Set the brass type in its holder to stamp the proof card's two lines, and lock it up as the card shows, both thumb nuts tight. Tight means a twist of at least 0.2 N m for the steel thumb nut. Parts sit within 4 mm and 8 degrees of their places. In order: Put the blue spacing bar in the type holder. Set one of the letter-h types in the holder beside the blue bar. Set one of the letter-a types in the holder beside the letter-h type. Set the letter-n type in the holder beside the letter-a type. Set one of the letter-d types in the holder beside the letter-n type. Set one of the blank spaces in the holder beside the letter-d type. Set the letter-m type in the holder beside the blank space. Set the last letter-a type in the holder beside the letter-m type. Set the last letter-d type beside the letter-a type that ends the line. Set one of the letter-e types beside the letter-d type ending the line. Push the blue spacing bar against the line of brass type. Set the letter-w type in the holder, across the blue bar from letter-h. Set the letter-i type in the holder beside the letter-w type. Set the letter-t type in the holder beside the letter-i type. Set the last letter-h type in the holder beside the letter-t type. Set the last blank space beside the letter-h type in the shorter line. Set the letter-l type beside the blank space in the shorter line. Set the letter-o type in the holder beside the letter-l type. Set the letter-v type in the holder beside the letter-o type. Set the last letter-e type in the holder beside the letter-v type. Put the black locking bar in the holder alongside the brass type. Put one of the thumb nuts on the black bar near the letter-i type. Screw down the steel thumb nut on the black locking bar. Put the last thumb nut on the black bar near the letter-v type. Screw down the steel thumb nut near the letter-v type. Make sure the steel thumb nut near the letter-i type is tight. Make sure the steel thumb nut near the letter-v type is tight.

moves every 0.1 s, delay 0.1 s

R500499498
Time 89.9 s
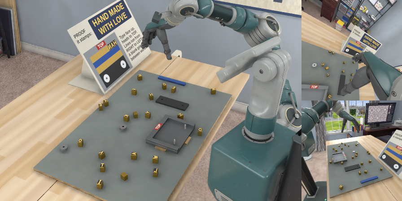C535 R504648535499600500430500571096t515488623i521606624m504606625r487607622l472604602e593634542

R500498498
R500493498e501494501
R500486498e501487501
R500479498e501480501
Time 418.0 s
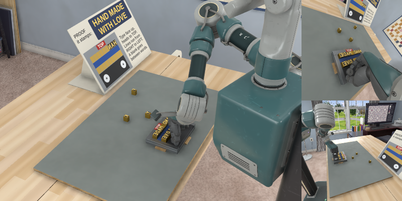C535 R519709492500600497479503598012t515527625i515566625m507543574r490540566l478539559e549621537

R501500499500538500500t501506499i501497499r500500499
R500500498500548500500t501511498i501493498m500500497r500500497l501501498
R500500498500550500500t501513497i501490498
R500500499500550500500t502511497m500500497r500500497l501501497
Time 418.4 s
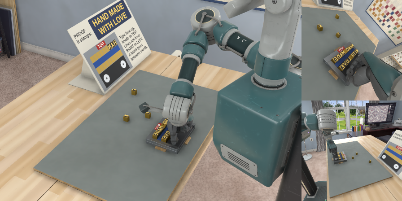C535 R519709492498600497530504595010t514529624i516564625m507543572r490540564l479540558e546626535

R501500499500546500500t502509498i501492498m500500498
R501500499500530500500t501503499i500498499m500500501r500500501l500500501
R500500498500510500500t501499500i500501500
R500500498500485500500t501499500i500502500e498491499
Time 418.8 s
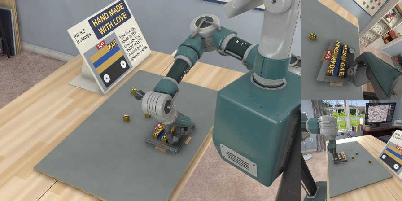C535 R519709493496600498574504567010t512528624i516564625m507543571r490540563l479540557e546633536

R500499498500467500500t501498500i500503500
R500499498500458500500t501498500i500503500
R500500499500455500500
R499500500501450500500t501498500i500501500m500500501r500500501l500499501
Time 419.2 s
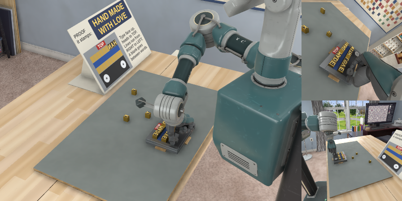C535 R519709492498600496537504593014t513526624i516567625m507543572r490540564l479540558e545629535

R499499499501448500500t502504500i500498500m499500502r500500502l500499502
R500499498501464500500t501506500i499496500
R501499498500484500500
Rt501500500i500496500
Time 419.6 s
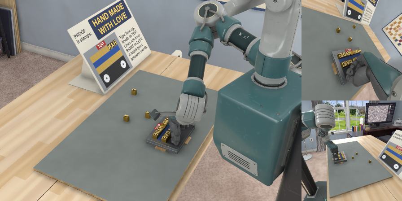C535 R519709492500600497480503598011t515528625i515566625m506543574r490540566l478539560e549622536

R500500499500503500500t500502500i500499500
R500500499500520500500t501506498i501495498r500500499l501500499
R500500499500538500500t500512497i501491498m500500497r500500497l501500497
R500500499500548500500t501513496i501490497
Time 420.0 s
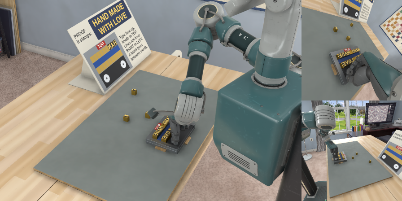C535 R519709492499600496496504600010t514529625i515564625m506543574r490540566l479539559e548623536

R500500499500549500500t503513497m500500497r500500497e494519496
R501500498500549500500t506512497m500500497r500500497l501500497
R501500498500546500500t505509498i501493498r500500498l500500498e499508499
R501500498500531500500t502503500i500497500m500499500r500500501l501500500
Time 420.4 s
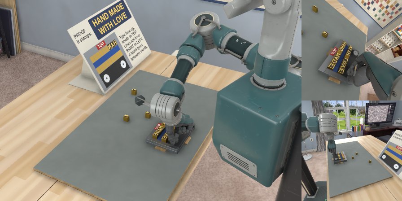C535 R519709492497600497560504580009t510529624i515564625m506543570r490540562l479539556e546630535

R499499500500510500500t501499500i500501500m500500502l500500502
R499500500500486500500t502498500i500502500
R499500500500467500500t502498500i500502500
R499500499500458500500t501498500i500503500e497484496
